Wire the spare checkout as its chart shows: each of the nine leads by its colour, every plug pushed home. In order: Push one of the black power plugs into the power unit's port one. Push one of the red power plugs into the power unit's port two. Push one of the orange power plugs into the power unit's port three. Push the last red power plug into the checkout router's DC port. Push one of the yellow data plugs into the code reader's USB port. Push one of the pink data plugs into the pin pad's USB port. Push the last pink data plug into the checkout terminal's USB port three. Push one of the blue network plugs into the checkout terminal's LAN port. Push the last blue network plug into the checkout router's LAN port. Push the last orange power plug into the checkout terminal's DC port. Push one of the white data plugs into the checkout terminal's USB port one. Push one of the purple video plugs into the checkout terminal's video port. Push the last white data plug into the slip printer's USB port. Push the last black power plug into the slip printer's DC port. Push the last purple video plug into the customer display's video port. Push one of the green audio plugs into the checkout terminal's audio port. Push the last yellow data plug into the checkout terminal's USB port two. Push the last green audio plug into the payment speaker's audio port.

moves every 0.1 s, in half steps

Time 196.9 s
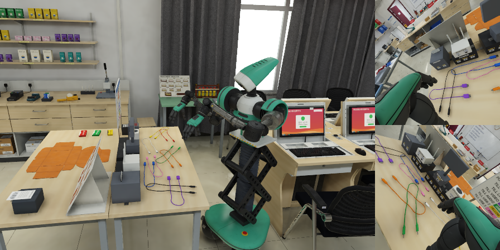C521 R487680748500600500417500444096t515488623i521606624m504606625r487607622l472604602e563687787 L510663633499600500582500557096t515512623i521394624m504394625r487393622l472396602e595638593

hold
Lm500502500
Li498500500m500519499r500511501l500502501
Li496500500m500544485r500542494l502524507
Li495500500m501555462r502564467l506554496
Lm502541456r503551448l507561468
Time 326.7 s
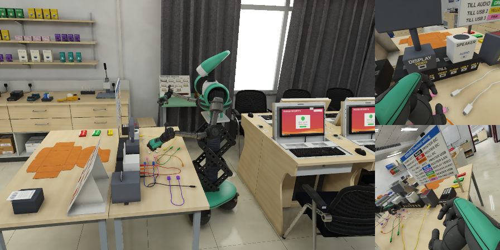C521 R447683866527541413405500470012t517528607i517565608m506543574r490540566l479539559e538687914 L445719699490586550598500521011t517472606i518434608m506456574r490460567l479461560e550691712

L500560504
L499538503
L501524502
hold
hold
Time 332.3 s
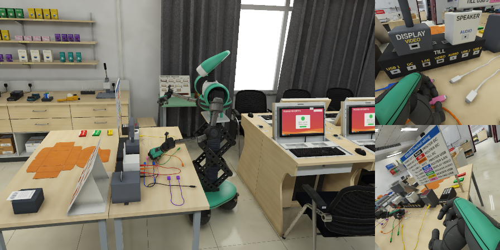C521 R447683866527541413405500470012t517528607i517565608m506543574r490540566l479539559e538687914 L446738700490586551598500519004t517467606i518440608m506456574r490460566l479461560e550693716

L500500500t500498500i500501500
Lt501497499i501504498m500500499r500500499l500500499
Lt501496498i501505497m500500498r500500498l500500498
Li501506497m500500497r500500497
Lt500495497i501507497m500500497l500500498
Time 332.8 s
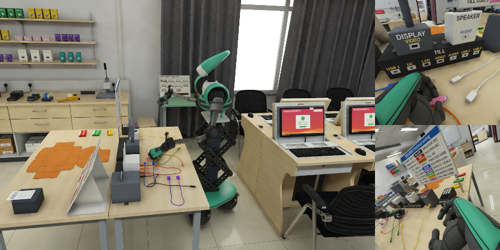C521 R447683866527541413405500470012t517528607i517565608m506543574r490540566l479539559e538687914 L446738700490586551598500519002t518467606i519442608m506456572r490460564l479461558e550693716

Lt500494497r500500498l500499498
Lt500493497i501508496m500500498r500499498
Lm500500497r500499498l500499498
L500498500t501492496i502509495r500499498l500499498
L500490500t501491496i502510495m500500498r499500497l500499498
L500480500
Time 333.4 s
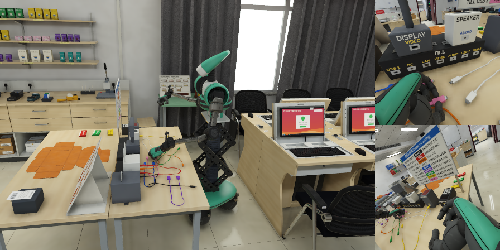C521 R447683866527541413405500470012t517528607i517565608m506543574r490540566l479539559e538687914 L446736700490586551598500519002t518467607i519442608m506456568r490459560l478459554e550693716

L500466500t501489495i502511494m500499498r500499498l501500498
L500458500
L500460500t501488494i502512493m500500498r500499499
L500470500
L500484500t501487493i502513492m500500499r500500499l500499499
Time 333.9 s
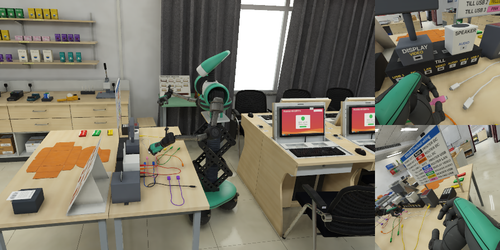C521 R447683866527541413405500470012t517528607i517565608m506543574r490540566l479539559e538687914 L446728700490586550598500520003t518467607i518443609m506456565r490458558l479459553e551692714

hold
Lt501485492i501514491m500499498r500499498
hold
Lt502490495i499507496l500500499
Lt501503503i498499503m500501511r500503509l500503508
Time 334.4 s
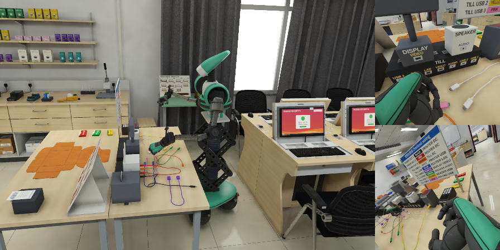C521 R447683866527541413405500470012t517528607i517565608m506543574r490540566l479539559e538687914 L446727700490586551598500519000t516460604i520450605m506455563r490457557l478458552e551692714

Lt501509503i498488503l501503508
L501502502500502500500t501512503i498485502
L499506507500506500500m500500502l500500502
L499510512500508500500t500504500i499495500m500500501
L498512514500510500500
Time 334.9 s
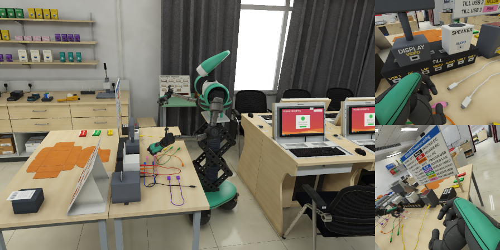C521 R447683866527541413405500470012t517528607i517565608m506543574r490540566l479539559e538687914 L445729701491586551599500516011t517471607i518435608m507456574r490460566l479461560e550692714

L499512516500512500500
L499512516500512500500
L498512514500512500500
L499510512500510500500
L500506509500508500500
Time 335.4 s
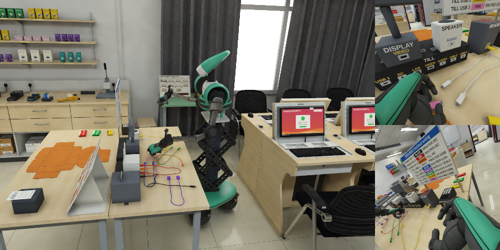C521 R447683866527541413405500470012t517528607i517565608m506543574r490540566l479539559e538687914 L445732706497586552600500505010t517471607i517435608m507456575r490460566l478461560e547692714

L500504504
hold
hold
hold
L502502508
L501504515500502500500
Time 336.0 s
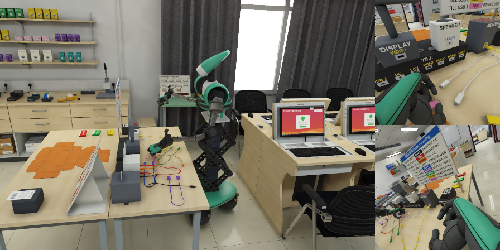C521 R447683866527541413405500470012t517528607i517565608m506543574r490540566l479539559e538687914 L445733707498586552600500504010t517471607i517435608m507456575r490460566l478461560e547692714

L501506520500504500500
L500504518
hold
L500500504
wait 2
L500500500
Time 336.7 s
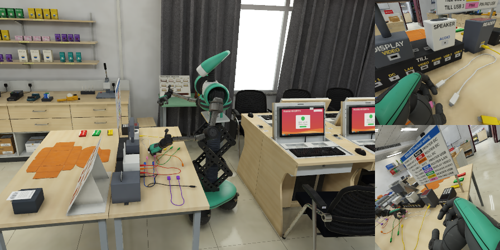C521 R447683866527541413405500470012t517528607i517565608m506543574r490540566l479539559e538687914 L445734710498586552600500502010t517471607i517435608m507456575r490460566l478461560e548693716

L500504500
L500508500
L500510500
L500510500
L500510500
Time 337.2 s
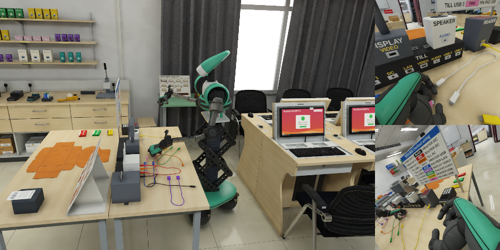C521 R447683866527541413405500470012t517528607i517565608m506543574r490540566l479539559e538687914 L445736710498586552600500502010t517471607i517435608m507456575r490460566l478461560e547693716

L500508500
L500506500
L500506500
L500508500
L500508500
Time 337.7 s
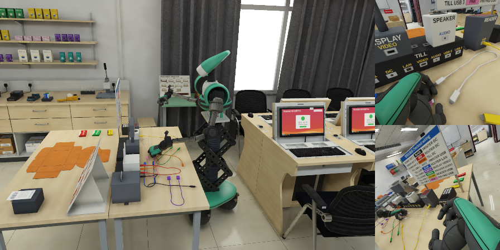C521 R447683867527541413405500470012t517528607i517565608m506543574r490540566l479539559e538687914 L445738710498586552600501502010t517471607i517435608m507456575r490460565l478461560e547693716

L500500500
Lr500500501
hold
hold
hold
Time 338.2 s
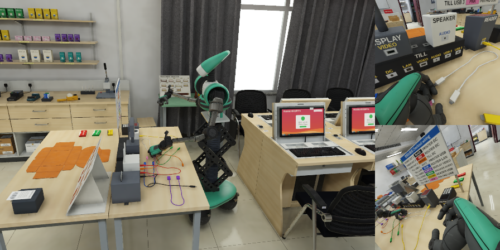C521 R447683866527541413405500470012t517528607i517565608m506543574r490540566l479539559e538687914 L445737710498586551600500502010t517471607i517435608m507456575r490460566l478461560e547693716

Lr500499501
hold
L498498496500496500500
L497498493500492500500
L492498488502486499500
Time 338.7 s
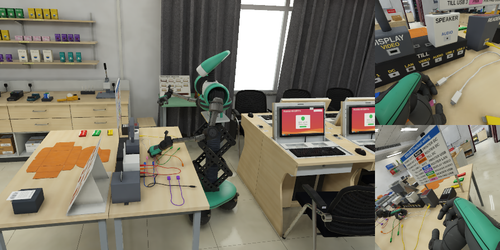C521 R447683866527541413405500470012t517528607i517565608m506543574r490540566l479539559e538687914 L445737709497586551600500506010t517471607i517435608m507456575r490459566l478461560e547693716

L488498484502480499500
L488498479500480500500
L492500479498482501500r500501500
L496502482500486500500
L498502487500490500500
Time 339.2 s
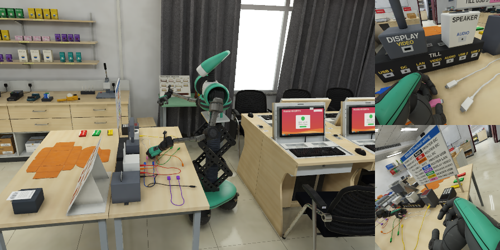C521 R447683866527541413405500470012t517528607i517565608m506543574r490540566l479539559e538687914 L442737704489585551598500522010t517471607i517435608m507456575r490460566l478461560e548694717

L497500493
hold
L500500500
hold
hold
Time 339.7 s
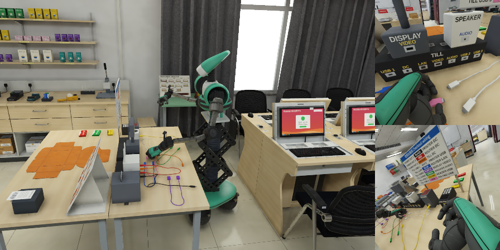C521 R447683866527541413405500470012t517528607i517565608m506543574r490540566l479539559e538687914 L442737703488585551597500523010t517471607i517435608m507456575r490460566l478461560e548694717

L502498499500504500500
L504498498500506500500
L503498492500508500500
L503498488500510500500
L502500490
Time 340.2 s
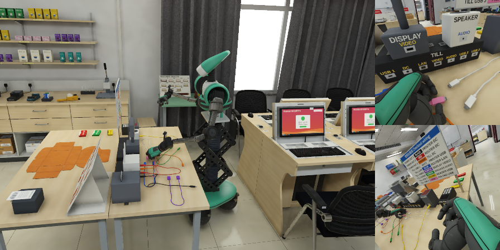C521 R447683866527541413405500470012t517528607i517565608m506543574r490540566l479539559e538687914 L443737702492585551599500516010t517471607i517435608m507456575r490460566l478461560e546693716

L500502496
hold
hold
hold
Lt500495500i500505500
hold
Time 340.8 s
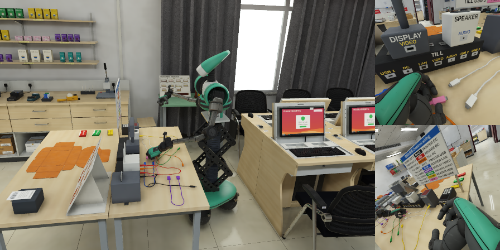C521 R447683866527541413405500470012t517528607i517565608m506543574r490540566l479539559e538687914 L442738702492585551599500516007t517469607i518437608m507456575r490460566l478461560e546692716

Li501505500
L500500500i501505500
Lt500499500i501505500
Lt501494496i501509495m500500498r500500498l500500499
Lt503482488i504518487m500500497r500500497l501500497
